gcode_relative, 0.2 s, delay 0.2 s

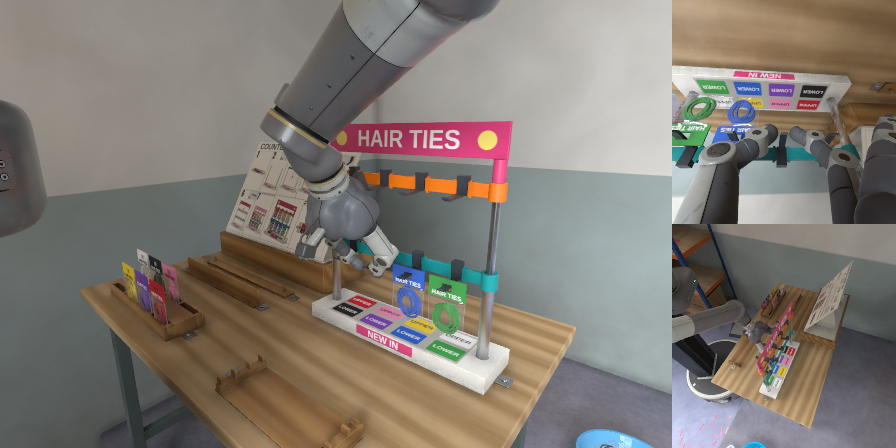R 559 -230 145, 51 -20 -84, 43 90 5, 15, tips 0 -20 176, 30 121 160, 0 18 178, -30 124 157. Base. Camera -41 -343 375, 93 26 -25, 26 -96 -1

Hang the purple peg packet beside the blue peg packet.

G91 G1 X0.0 Y0.0 Z0.0 A0.0 B0.0 C0.0 S0.0
M100 (thumb) 0.0 1.0 -0.8
M100 (middle) 0.0 -2.9 -1.7
